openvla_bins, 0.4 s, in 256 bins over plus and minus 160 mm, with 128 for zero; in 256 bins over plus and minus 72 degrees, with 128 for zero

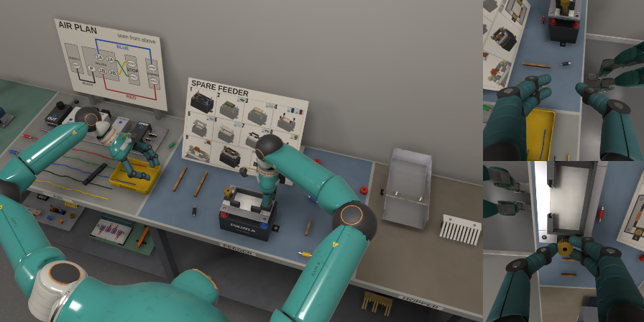R 79 117 1254, 3 64 77, 20 -76 62, 15, tips 0 -16 146, 12 16 146, -12 16 147. L -283 26 1301, 63 61 48, -25 75 -62, 37, tips 0 27 145, 12 -27 147, -12 -26 147. Base. Camera 2054, -3 -64 -77

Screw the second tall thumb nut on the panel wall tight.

128 127 129 131 181 191 0 128 128 128 128 127 127 128 127 128 128 128 128 128 128 128 74 128 128 128 128 128 128 128 128 128 128 128 128
